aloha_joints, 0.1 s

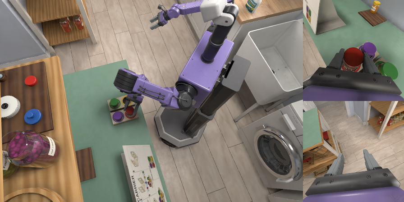R joints 47 87 112 112 82 24 -16, 546 -333 910, 68 40 -62, 51 -86 0, 60. L joints 124 20 22 129 59 99 153, 329 342 880, -5 81 -59, 100 7 1, 56. Torso joints 753. Base. Camera 41 633 2039, 16 -34 -93, -87 -49 3
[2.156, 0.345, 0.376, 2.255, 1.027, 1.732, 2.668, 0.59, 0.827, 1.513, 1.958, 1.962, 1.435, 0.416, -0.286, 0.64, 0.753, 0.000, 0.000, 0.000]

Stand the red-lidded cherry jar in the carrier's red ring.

[2.062, 0.329, 0.374, 2.204, 0.994, 1.713, 2.715, 0.50, 0.826, 1.514, 1.958, 1.962, 1.437, 0.415, -0.287, 0.64, 0.753, 0.000, 0.000, 0.000]
